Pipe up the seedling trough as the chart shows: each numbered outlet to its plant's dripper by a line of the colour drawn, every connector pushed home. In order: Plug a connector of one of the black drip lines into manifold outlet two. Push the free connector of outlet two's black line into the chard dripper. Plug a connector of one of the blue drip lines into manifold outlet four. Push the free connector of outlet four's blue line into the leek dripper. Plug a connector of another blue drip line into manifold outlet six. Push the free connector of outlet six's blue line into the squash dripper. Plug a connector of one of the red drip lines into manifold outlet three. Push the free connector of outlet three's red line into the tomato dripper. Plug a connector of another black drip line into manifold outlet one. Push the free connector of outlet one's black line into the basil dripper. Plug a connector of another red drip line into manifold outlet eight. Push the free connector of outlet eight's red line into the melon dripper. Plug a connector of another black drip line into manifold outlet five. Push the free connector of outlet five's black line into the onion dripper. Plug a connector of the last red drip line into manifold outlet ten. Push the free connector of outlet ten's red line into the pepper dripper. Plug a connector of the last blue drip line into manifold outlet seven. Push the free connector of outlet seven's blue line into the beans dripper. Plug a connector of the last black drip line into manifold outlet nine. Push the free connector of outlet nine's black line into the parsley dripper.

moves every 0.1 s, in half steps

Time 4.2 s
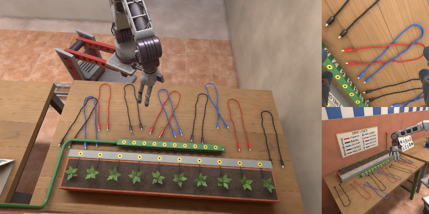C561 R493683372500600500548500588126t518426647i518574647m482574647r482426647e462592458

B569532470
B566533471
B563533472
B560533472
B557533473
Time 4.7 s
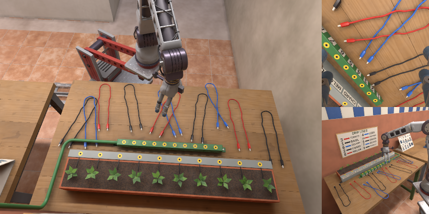C561 R514683360500600500557500582126t518426647i518574647m482574647r482426647e492592448

B554532475
B550531476
B546531478
B543529479
B540527481
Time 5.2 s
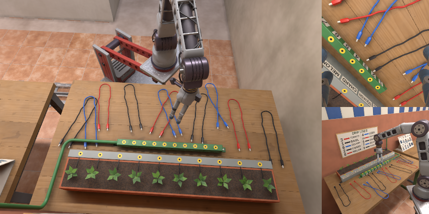C561 R529683351500600500563500577126t518426647i518574647m482574647r482426647e515592441

B535526482
B531524484
B528521485
B525519487
B520517489
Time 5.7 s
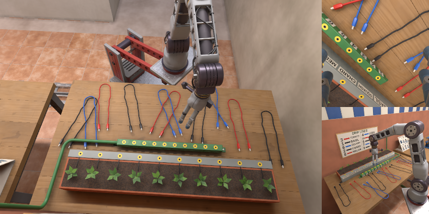C561 R539683345500600500568500574126t518426647i518574647m482574647r482426647e530592436

B516514491
B513510493
B510507495
B505505497
hold
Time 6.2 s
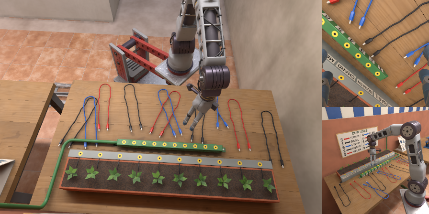C561 R543683343500600500569500572126t518426647i518574647m482574647r482426647e536592434

hold
hold
hold
R500498500
R500492500e498492501
R498478501e498478501
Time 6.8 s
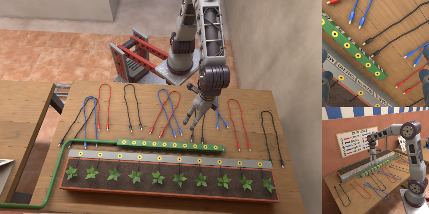C561 R543683343500600500569500572126t518426647i518574647m482574647r482426647e536592434

R498464501e496464502
R498452501e495458502
R499444503e495456504
R499448503e495458502
R500454500e494460501
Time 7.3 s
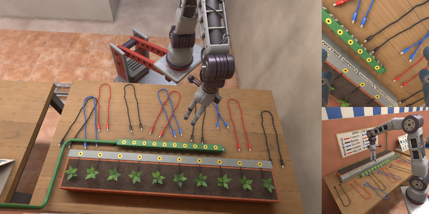C561 R543671344500600500569500572126t518426647i518574647m482574647r482426647e535581435

R500458500e493460499
R498456501e494458501
R498456501e492458502
R500456500e492460502
R500456500e492460502
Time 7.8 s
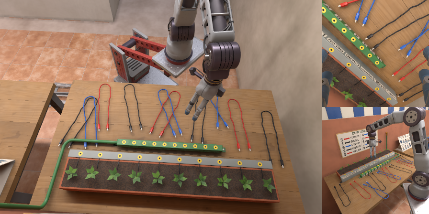C561 R542659344500600500569500572126t518426647i518574647m482574647r482426647e533571435

R500458500e491460500
R500458500e491460500
R502456499e491462500
R501460497e492464497
R503472497e493466494
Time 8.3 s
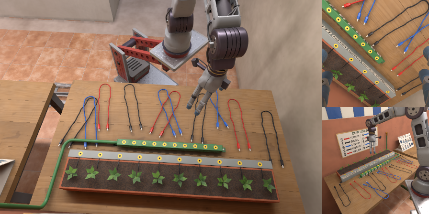C561 R543648344500600500569500572126t518426647i518574647m482574647r482426647e531561435

R503486497
hold
hold
hold
hold
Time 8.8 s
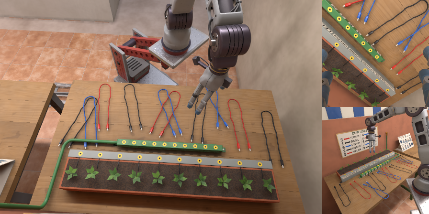C561 R543647343500600500569500572126t518426647i518574647m482574647r482426647e530559435

hold
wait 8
R504506498500502500500t500501500i500499500m500499500r500501500
R506512499500504500500t500504500i500496500m500496500r500504500
R510524498498510501500t500508500i500492500m500492500r500508500
R510532498497516499500t500510500i500490500m500490500r500510500
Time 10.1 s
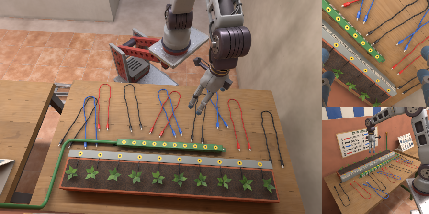C561 R544649343500600500572501570123t518431647i518569647m482569647r482431647e531559434

R512542497497520499500t500510500i500490500m500490500r500510500
R512546497499520498500t500508500i500490500m500490500r500510500
R512548497500518500500t500506500i500490500m500490500r500510500
R510546498500518500500t500505500i500489500m500489500r500511500
R511546499500518500500t500506500i500489500m500489500r500511500
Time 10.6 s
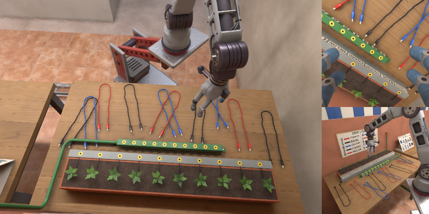C561 R547661342500600499582501557094t518444647i518553647m482553647r482447647e532561430

R510548498499518498500t500507499i500489497m500489497r500511497
R512548497499518498500t500508500i500489493m500489493r500511493
R510546498500516500500t500508500i500489489m500489489r500511489
R510548498500516500500t500508496i500490486m500490486r500510486
R510548498500516500500t500509493i500490490m500490490r500510490
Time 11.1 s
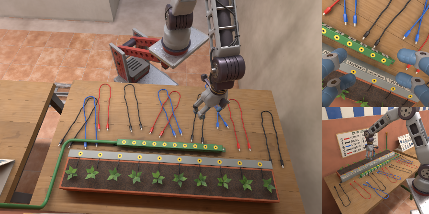C561 R550673342500600499590500544063t518456646i518534636m482534636r482466636e534564425

R510548498500518500500t500509490i500497495m500497495r500503495
R510548498500518500500t500509488i500497499m500497499r500503499
R508548498499516498500t500509491
R509548496499516498500t500507498i500495498m500495498r500505498
R509548496500516500500t500506503i500484494m500484494r500516494
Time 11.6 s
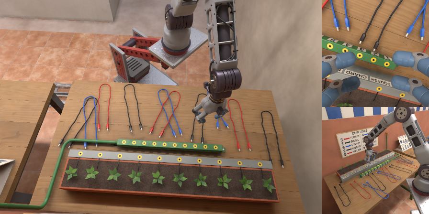C561 R552685341501600499596500530042t518470632i518528631m482528631r482472631e536567418

R510550498500516500500t500496502i500499500m500499500r500501500
R508548498500516500500t500498497i500504502m500504502r500496502
R508548498500516500500t500502495i500506502m500506502r500494502
R507548497500516500500t500503497i500504501m500504501r500496501
R507548497499516498500
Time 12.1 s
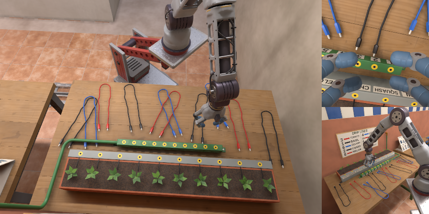C561 R554698340500600499599500516038t518472630i518526630m482526630r482474630e539572412

R507548497499516498500
R510550498500516500500
R508550498500514500500
R507548497500514500500
R505548498500514500500
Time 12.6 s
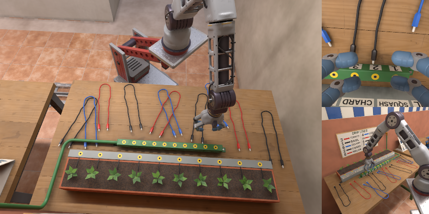C561 R556710340501600499600500502040t518472631i518528631m482528631r482472631e541578405

R507548497500514500500
R505546498500512500500
R504540498500508500500
R502528499500504500500
R501516502
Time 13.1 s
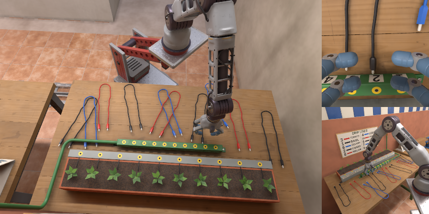C561 R557721339500600500600500493040t518472631i518528631m482528631r482472631e543584399

R500508500
R500502500
hold
hold
hold
R497512499500502500500t500504500i500498500m500498500r500502500
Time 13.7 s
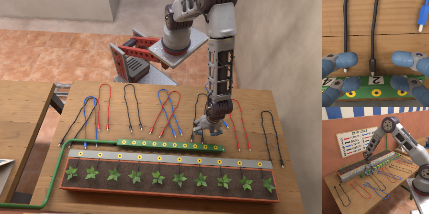C561 R557722339500600499600500493040t518472631i518528631m482528631r482472631e543585398

R496526495t500507500i500495500m500495500r500505500
R495542494501504502500i500491500m500491500r500509500
R494550496501504502500t500503500i500495500m500495500r500505500
R497550497t500501500i500495500m500495500r500505500
R497542499t500501500i500497500m500497500r500503500
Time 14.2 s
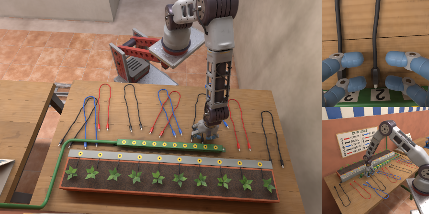C561 R556733339499600500600501491025t518479631i518520631m482520631r482480631e544591393

R500532500t500502500i500497500m500497500r500503500
R500522500t500503500
R500516500t500504498i500493497m500493497r500507497
R499512498t500501500i500499500m500499500r500501500
Ri500499500m500499500r500501500
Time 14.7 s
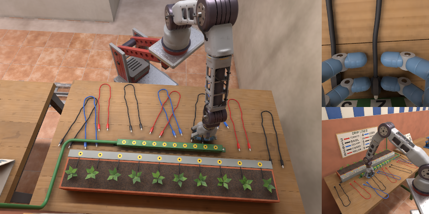C561 R556737339499600500600501491016t518483629i518515629m482515629r482485629e544595390

Rt500502500i500497499m500497499r500503499
Rt500508496i500488494m500488494r500512494
Rt500515492i500479487m500479487r500521487
Rt500516491i500477484m500475483r500525483
Rt500514493i500480487m500474483r500526483
R500498500i500481488m500475484r500526484
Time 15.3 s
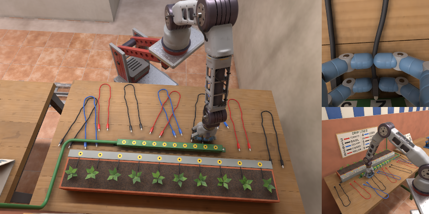C561 R556738338499600500600501491000t518491626i518506625m482511627r482488627e544595390

R500490500t500511495i500483490m500477487r500524487
R501482502i500484491m500479489r500523488
R500472500t500511493i500482489m500477486r500524486
R500468500t500512492i500481487m500476484r500525484
R500466500t500513492i500480486m500475483r500526483
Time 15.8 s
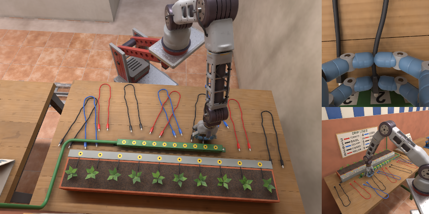C561 R556733338499600500600500491000t519491628i518506628m482511630r482489630e544592392

R500474500t500514491i500479485m500474482r500527482
Rt500514490i500478484m500473481r500527481
R500498500500502500500t500515489i500477482m500472479r500528479
Ri500476481r500529478
Rt500516489m500471478
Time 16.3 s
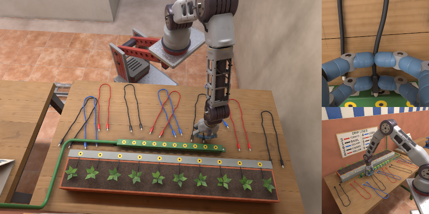C561 R556729338500600499599500490000t519492629i518507629m482510631r482489631e543590394

Rt500516488i500475480m500471477r500530477
R499488503t500517487i500474479m500470476r500531476
R495468509
R491432519
R487392528500502500500
R484360538500510500500
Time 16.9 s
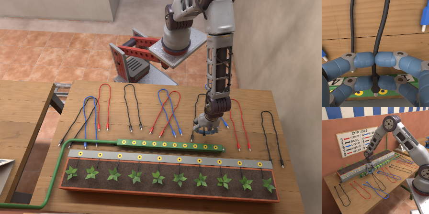C561 R555716342500600499599500489000t519493629i518507629m482510631r482489631e541581402

R482348543500524500500
R481346546500536500500
R480346547502548499500
R480350549502554499500
R479352549503560501500
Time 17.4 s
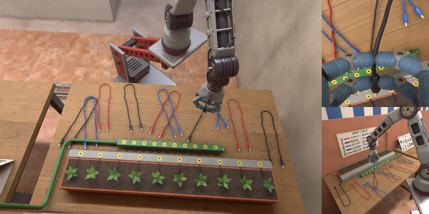C561 R550678353500600498591499458000t519493629i518507629m482510631r482489631e534561431

R477354550503562501500
R473354552502562499500
R472356555502562499500
R470358555502564499500
R470360554500566500500
